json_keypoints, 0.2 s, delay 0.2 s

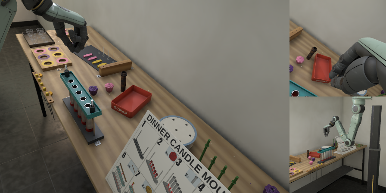R 510 -179 352, 8 -3 -100, 91 -40 9, 0, tips 19 50 149, 31 61 150, 8 61 150, -13 49 72. Base. Camera 41 -715 689, 71 35 -61, 52 -85 11
{"arm": {"points": [499.7, -175.4, 471.8, 500.5, -175.3, 351.4, 518.8, -183.3, 353.2], "thumb": [19.2, 49.7, 148.5], "index": [30.6, 61.4, 149.8], "middle": [8.1, 61.3, 150.0], "ring": [-13.3, 49.4, 72.5]}, "base": [0.0, 0.0, 0.000]}

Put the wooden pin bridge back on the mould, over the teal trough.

{"arm": {"points": [499.6, -143.4, 447.9, 489.9, -138.9, 326.4, 529.1, -156.1, 330.3], "thumb": [19.3, 31.8, 149.0], "index": [32.1, 79.0, 150.4], "middle": [8.1, 78.5, 150.3], "ring": [-13.3, 48.4, 78.6]}}
